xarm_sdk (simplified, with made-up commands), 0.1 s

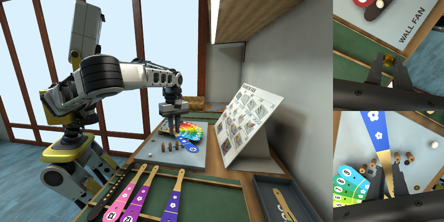R 453 -189 931, 0 -1 -100, -96 -29 0, 15. L 482 198 939, 0 0 -100, -100 6 0, 20. Base. Camera 389 -778 1186, 6 96 -27, 100 -7 -4
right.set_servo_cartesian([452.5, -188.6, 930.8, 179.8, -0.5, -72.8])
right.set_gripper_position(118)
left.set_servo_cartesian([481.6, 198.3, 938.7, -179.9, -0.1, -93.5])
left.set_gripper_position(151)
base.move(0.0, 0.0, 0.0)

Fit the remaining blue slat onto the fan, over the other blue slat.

right.set_servo_cartesian([443.2, -132.7, 930.8, 179.7, -0.1, -62.8])
right.set_gripper_position(2)
left.set_servo_cartesian([481.6, 198.3, 938.5, -179.9, -0.1, -93.5])
left.set_gripper_position(3)
base.move(-0.2, 0.1, 0.0)
